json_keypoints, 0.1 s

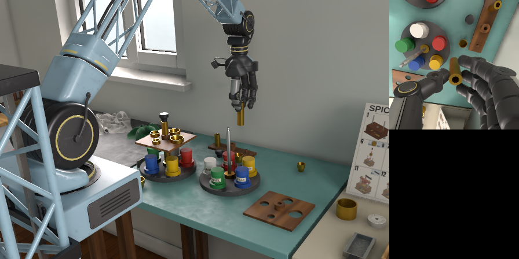R 818 25 249, 1 0 -100, 98 18 1, 18, tips 0 -20 176, 30 15 177, 0 22 179, -30 16 177. Camera -401 -733 713, 73 58 -36, 61 -79 -5
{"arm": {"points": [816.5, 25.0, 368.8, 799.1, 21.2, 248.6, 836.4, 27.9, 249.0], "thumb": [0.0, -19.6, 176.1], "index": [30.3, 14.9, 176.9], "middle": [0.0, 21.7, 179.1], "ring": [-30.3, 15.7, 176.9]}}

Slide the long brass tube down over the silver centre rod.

{"arm": {"points": [765.5, 6.2, 398.6, 754.1, 3.6, 278.7, 776.7, 7.7, 278.6], "thumb": [0.0, -17.3, 174.9], "index": [30.3, 15.9, 176.9], "middle": [0.0, 13.6, 176.1], "ring": [-30.3, 17.0, 176.9]}}
